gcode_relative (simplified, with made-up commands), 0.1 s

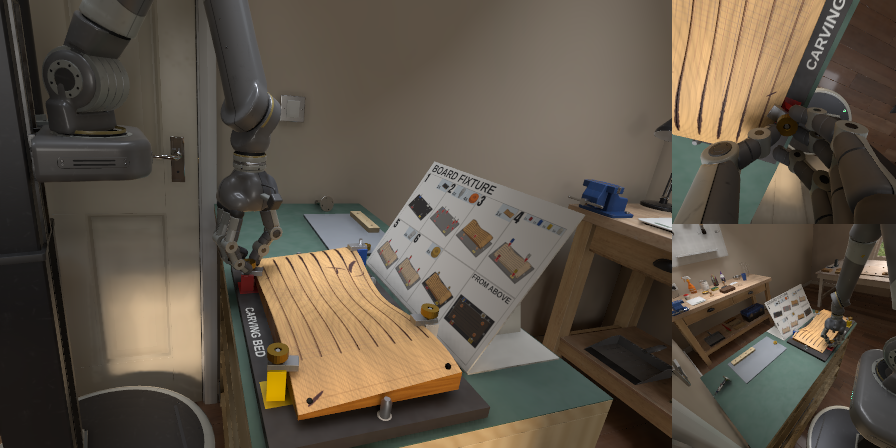R 305 -287 81, 0 0 -100, -99 -13 0, 15, tips 0 -16 174, 30 15 177, 0 22 178, -30 -4 172. Base. Camera 71 -995 407, 49 81 -32, 87 -49 9

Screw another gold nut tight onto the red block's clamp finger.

G91 G1 X0.0 Y0.0 Z0.0 A0.0 B0.0 C0.0 S17.4
M100 (thumb) 0.0 -1.1 0.3
M100 (index) 0.0 2.3 0.3
M100 (middle) 0.0 2.2 0.2
M100 (ring) 0.0 2.2 1.3
